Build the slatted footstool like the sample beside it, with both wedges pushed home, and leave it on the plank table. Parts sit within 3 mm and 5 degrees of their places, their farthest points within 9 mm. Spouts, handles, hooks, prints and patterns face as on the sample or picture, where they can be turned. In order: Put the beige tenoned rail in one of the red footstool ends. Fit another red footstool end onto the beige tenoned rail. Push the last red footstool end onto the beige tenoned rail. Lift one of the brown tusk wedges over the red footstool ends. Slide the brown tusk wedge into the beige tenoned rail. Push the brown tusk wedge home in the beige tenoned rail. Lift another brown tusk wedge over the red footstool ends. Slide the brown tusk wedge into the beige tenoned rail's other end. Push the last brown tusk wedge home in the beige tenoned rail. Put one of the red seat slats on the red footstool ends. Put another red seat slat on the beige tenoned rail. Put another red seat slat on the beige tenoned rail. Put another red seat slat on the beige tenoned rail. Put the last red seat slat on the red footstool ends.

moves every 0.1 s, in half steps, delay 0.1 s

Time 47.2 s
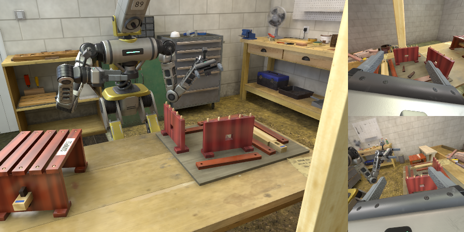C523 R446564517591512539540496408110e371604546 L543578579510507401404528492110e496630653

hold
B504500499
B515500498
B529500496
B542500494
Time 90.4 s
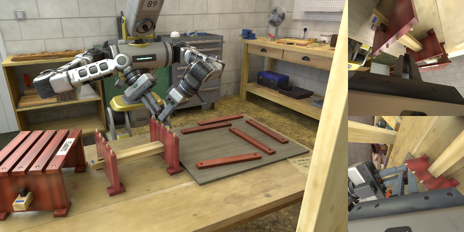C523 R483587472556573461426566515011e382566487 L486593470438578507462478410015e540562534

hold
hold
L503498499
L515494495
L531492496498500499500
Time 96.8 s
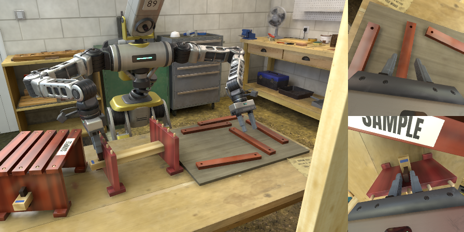C523 R431613452506600504451499587022e370566492 L582629518527581448411500454047e581563614

R500482500
R500492500499500497500
R500500500
R500502500500500500478
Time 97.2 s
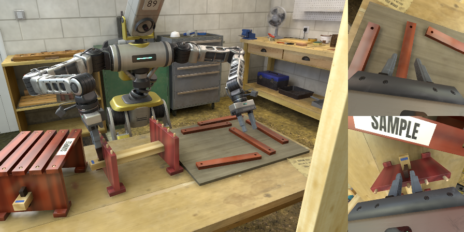C523 R431609451507600504451500587022e370564492 L582629518527581448411500454047e581563614

hold
hold
hold
hold
R500508500
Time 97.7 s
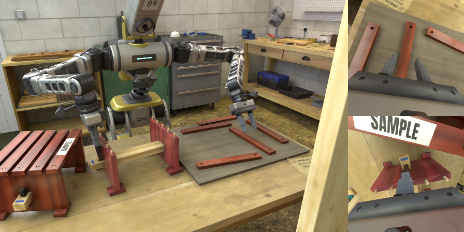C523 R431609451507600504451500587000e370564492 L582629518527581448411500454047e581563614

R502516501
R502522501
R501526503
R501538503
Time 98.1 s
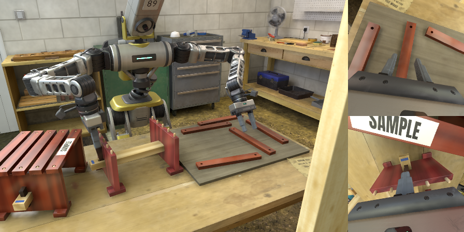C523 R431611451508600503451501587000e370565492 L582629518527581448411500454047e581563614

R502550504
R502556504
R501554503
R501552503
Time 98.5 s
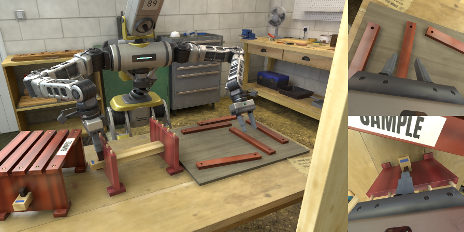C523 R432616452508600503451501587000e370567492 L582629518527581448411500454047e581563614

R501550503
R501544503
hold
hold
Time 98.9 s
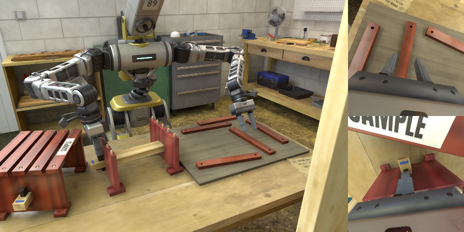C523 R432619452507600503451501587000e370568493 L582629518527581448411500454047e581563614

hold
R501532503
R501534503
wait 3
R501534503
hold
R501534503
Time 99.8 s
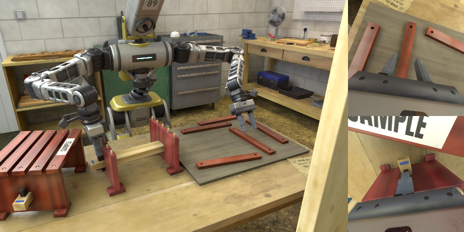C523 R432619452507600503451501587000e370568493 L582629518527581448411500454047e581563614

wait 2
R501518503 L500516496
R499496502 L502530494
R494460498501498503500 L502538494
R486422496496494502500 L501538498
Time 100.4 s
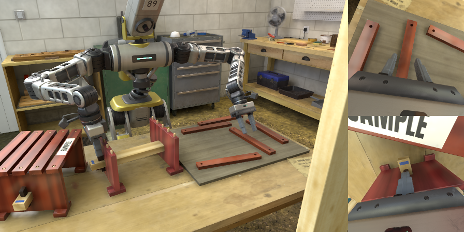C523 R432619452507600504451500587000e370568493 L582632518527581448411500454047e581564613

R474418493490486508500 L500536500e501504487
R462434490484480514500 L498530499500500500460
R457456489480476516500 L500516500498500499460
R455474488479476518540 L499504502500500500467
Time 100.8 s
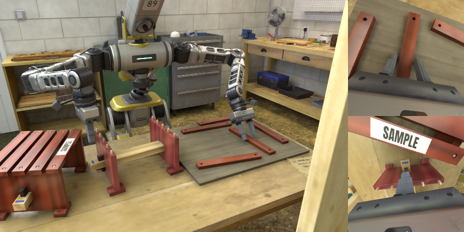C523 R426603450501600497443503582000e368562493 L582640517527581448411500454033e581566611

R456482486478476519540 L497492501
R455484485478474519540 L492476497503502499500
R454482487479474518526 L476456485500510500500
R455482488479474518500 L457444470500518500500
